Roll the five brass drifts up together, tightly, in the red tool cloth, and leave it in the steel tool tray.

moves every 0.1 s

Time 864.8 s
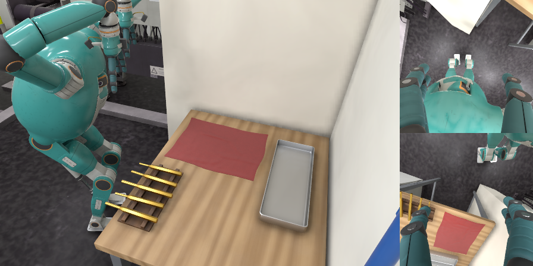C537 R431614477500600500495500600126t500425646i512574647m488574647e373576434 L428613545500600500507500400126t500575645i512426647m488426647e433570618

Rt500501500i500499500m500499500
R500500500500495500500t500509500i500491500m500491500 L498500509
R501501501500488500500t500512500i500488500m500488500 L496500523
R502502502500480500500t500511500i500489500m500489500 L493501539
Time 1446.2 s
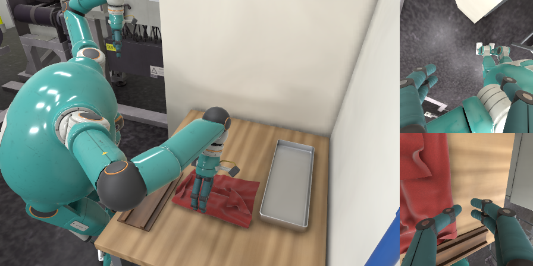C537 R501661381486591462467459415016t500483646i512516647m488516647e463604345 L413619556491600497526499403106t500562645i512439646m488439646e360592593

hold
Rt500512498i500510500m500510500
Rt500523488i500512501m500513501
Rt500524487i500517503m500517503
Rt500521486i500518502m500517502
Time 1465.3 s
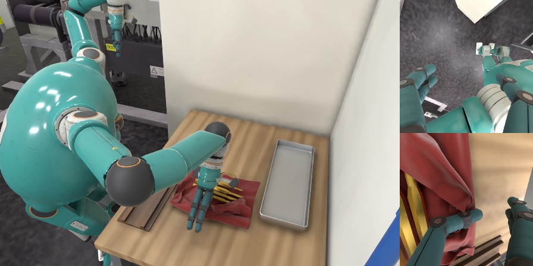C537 R502673383486591462467460415046t500516627i512580644m488579644e465604347 L413619556491600497526499403106t500562645i512439646m488439646e360591593

R494502484
R497501490
hold
hold
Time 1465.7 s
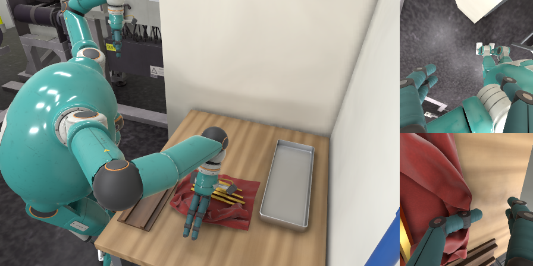C537 R500674378486591462467460415047t500516627i512580644m488579644e461603344 L413619556491600497526499403106t500562645i512439646m488439646e360591593

hold
hold
R500488500
R501476502
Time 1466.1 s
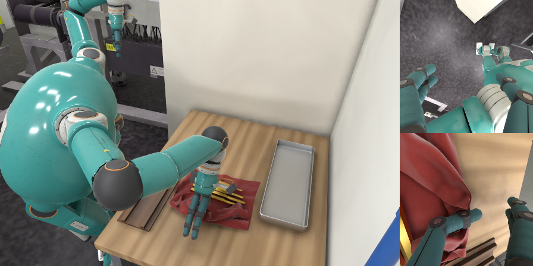C537 R500672378486591462467459415047t500515628i512580644m488579644e461603344 L413619556491600497526499403106t500562645i512439646m488439646e360591593

R504472510
R508476521
R514486533
R518495542
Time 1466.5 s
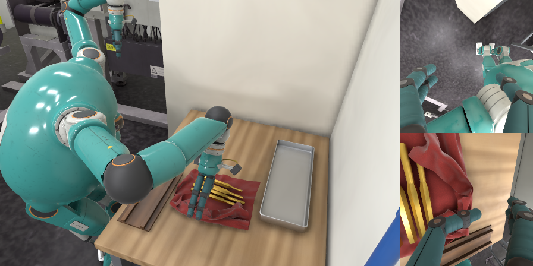C537 R504662387486591462467460415048t500515628i512580644m488579644e468602349 L413619556491600497526499403106t500562645i512439646m488439646e360591593

R518499545e538501532
R517499544e534500533
R514499536e526501528
R510500524
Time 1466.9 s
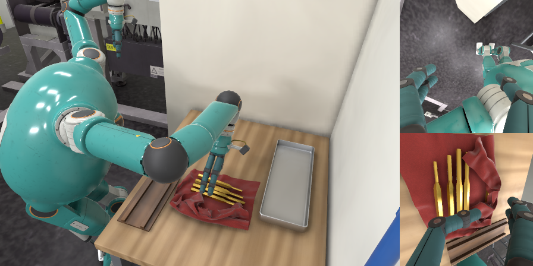C537 R511661405485591462467459415048t500515628i512580644m488579644e482603362 L413619556491600497526500403106t500562645i512439646m488439646e360591593

R506500512
R502500504
hold
hold
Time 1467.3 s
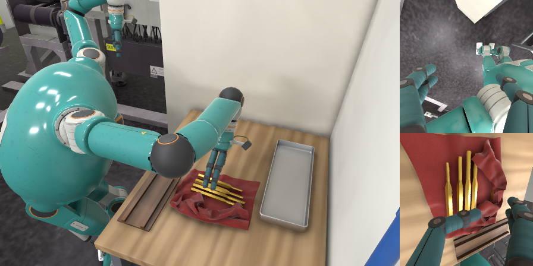C537 R513661409486591462467459415048t500515628i512580644m488579644e485603365 L413619556491600497526499403106t500562645i512439646m488439646e360591593

R499499499503501499500t500464516i500471502m500471502
R498498498506501498500t500436518i500475502m500475502
R498497497508501497500t500441515i500480501
R498496498508501497500
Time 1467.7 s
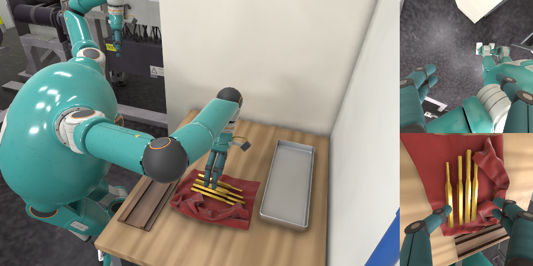C537 R512660408488595471464469412079t500458647i512555647m488555647e481603361 L413619556491600497526499403106t500562645i512439646m488439646e360591593

R498496498508502497500t500480499
R498497498508502496500
R498497498508502496500
R498498498508502497500
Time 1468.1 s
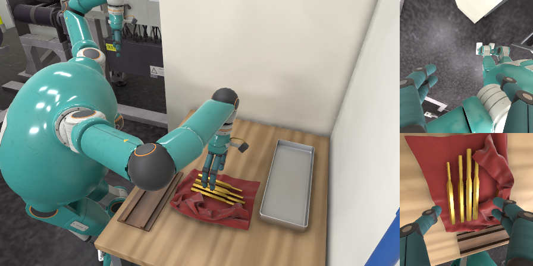C537 R511659408493598483460481410092t500445646i512555647m488554646e475602355 L413619556491600497526499403106t500562645i512439646m488439646e360591593

R498501497508501497500
R498503497507501497500
R499506498507501497500
R499507499507501497500
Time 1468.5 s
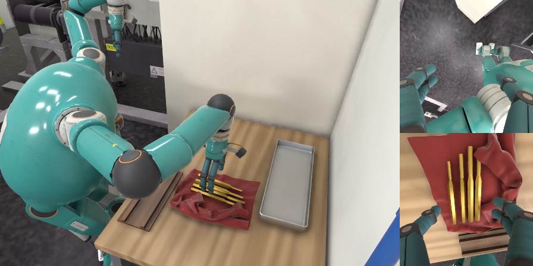C537 R511660407497600492459492409093t500445646i512555647m488554646e469602350 L413619556491600497526499403106t500562645i512439646m488439646e360591593

R499507498506501497500
R499506498505501498500
R499503499503500499500
R500501500
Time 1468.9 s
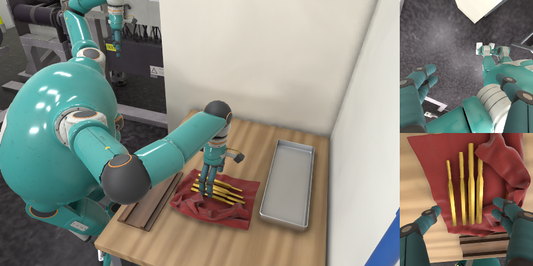C537 R510663406500600500458500409093t500445646i512555647m488554646e465602347 L413619556491600497526499403106t500562645i512439646m488439646e360591593

hold
hold
R502505500
R503510499
R503511499
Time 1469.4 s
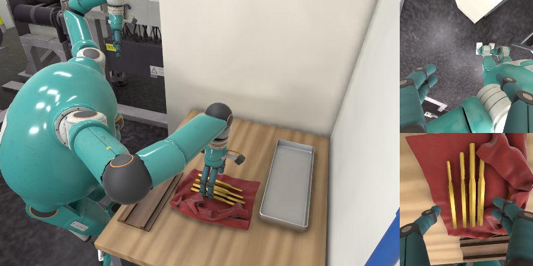C537 R511665406500600500458500409093t500445646i512555647m488554646e465602347 L413619556491600497526499403106t500562645i512439646m488439646e360591593

R502510500
R501508500
R500507500
R500507500
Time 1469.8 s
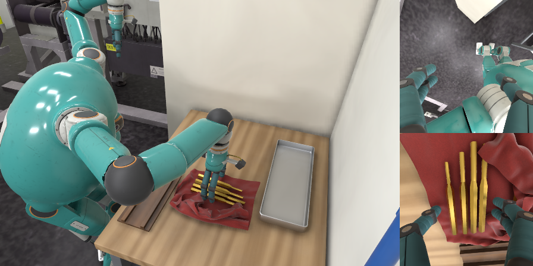C537 R512668406500600500458500409093t500445646i512555647m488554646e466603347 L413619556491600497526499403106t500562645i512439646m488439646e360591593

R500506500
hold
hold
hold
R500500499t500511500i500492500m500491500
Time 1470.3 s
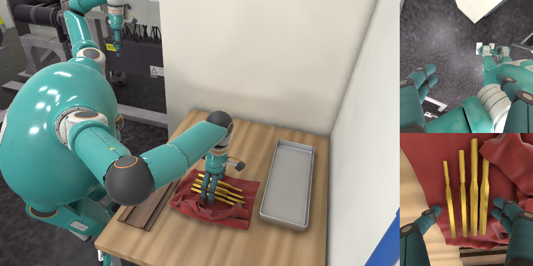C537 R512670406500600500458500409093t500445646i512555647m488554646e466603347 L413619556491600497526499403106t500562645i512439646m488439646e360591593

R499500498t500514500i500488500m500487500
R499500497i500488500m500487500
R499500497i500490500m500495500
R499500497t500490500i500495500m500495500
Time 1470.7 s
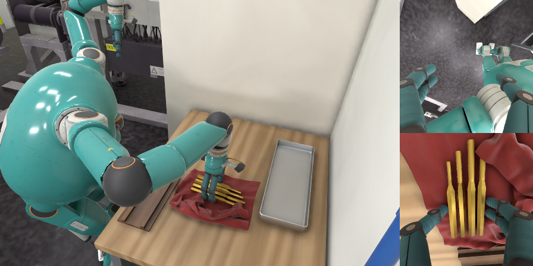C537 R511670405500600500458500409068t500458646i512543647m488542646e465603347 L413619556491600497526499403106t500562645i512439646m488439646e360591593

R499500497t500495500i500497500m500496500
R499500497t500508499i500489499m500487499
R499500498t500503499i500498500m500499500
R499500498t500504499
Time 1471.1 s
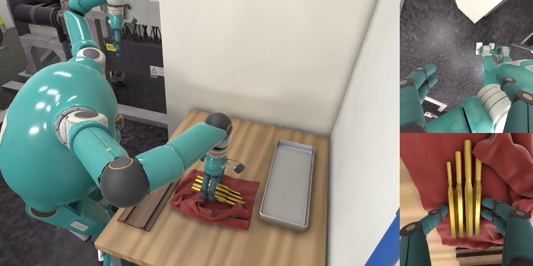C537 R511670404500600500458500409061t500458645i512536646m488535646e464603346 L413619556491600497526499403106t500562645i512439646m488439646e360591593

R499500497t500502500
hold
hold
Ri500501500
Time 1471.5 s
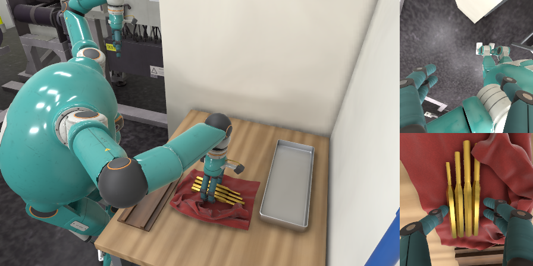C537 R511670403500600500458500409063t500459645i512538647m488539646e463603346 L413619556491600497526499403106t500562645i512439646m488439646e360591593

Rt500502500
Rt500502500
hold
Rt500502500
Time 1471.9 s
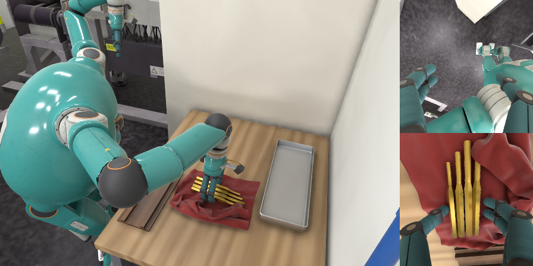C537 R511670403500600500458500409062t500459646i512539647m488539646e463603346 L413619556491600497526499403106t500562645i512439646m488439646e360591593

Rt500502500
hold
hold
hold
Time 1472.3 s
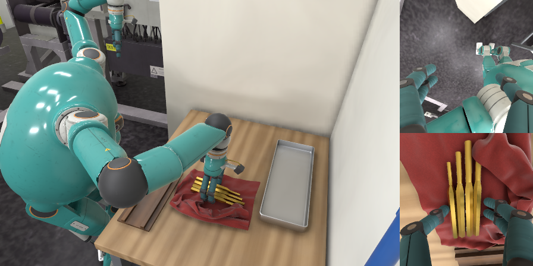C537 R511670403500600500458500409062t500460646i512539647m488539646e463603346 L413619556491600497526499403106t500562645i512439646m488439646e360591593

hold
hold
hold
hold
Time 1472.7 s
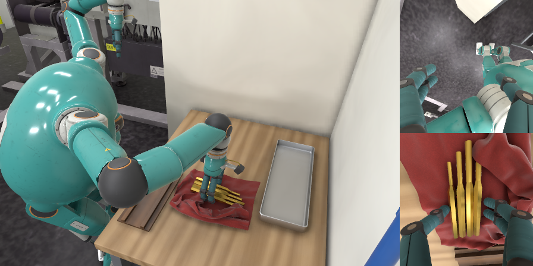C537 R511670403500600500458500409061t500461646i512539647m488539646e463603346 L413619556491600497526499403106t500562645i512439646m488439646e360591593

hold
hold
Rt500500499
Rt500499500
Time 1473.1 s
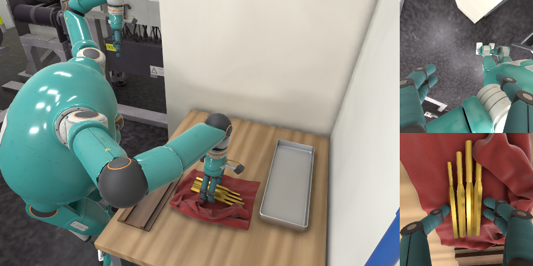C537 R511670403500600500458500409061t500461645i512539647m488539646e463603346 L413619556491600497526499403106t500562645i512439646m488439646e360591593

R500501501t500505500i500495500m500495500
R500501502
R500502503i500495500m500495500
Rt500499500i500501500m500495500
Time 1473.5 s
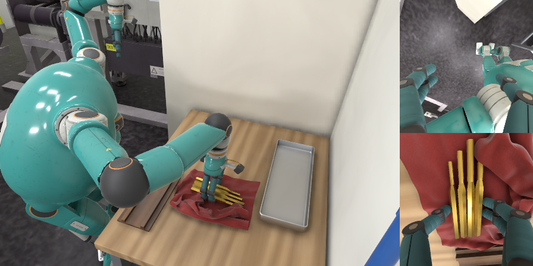C537 R511670404500600500457500409056t500464646i512536647m488536646e464603346 L413619556491600497526499403106t500562645i512439646m488439646e360591593

R499502502t500505500i500496500m500496500
Rt500514497i500489498m500490498
Rt500524494i500482497m500483497
Rt500526492i500480495m500480495
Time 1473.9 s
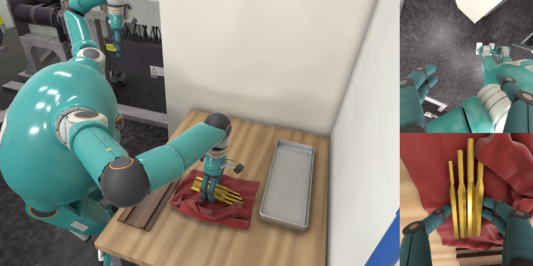C537 R510671405500600500458500409053t500465645i512535646m488535646e464603346 L413619556491600497526499403106t500562645i512439646m488439646e360591593

R500501500t500526492i500479495m500479495
hold
hold
hold
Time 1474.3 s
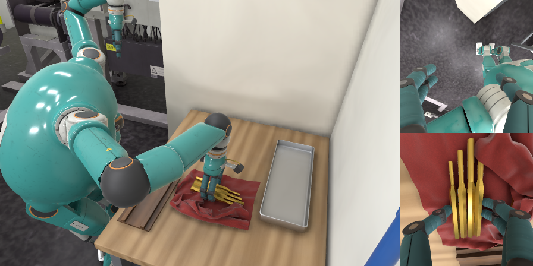C537 R510671405500600500458500409052t500466645i512535646m488534646e464603346 L413619556491600497526499403106t500562645i512439646m488439646e360591593

hold
R500500500
hold
R500498500
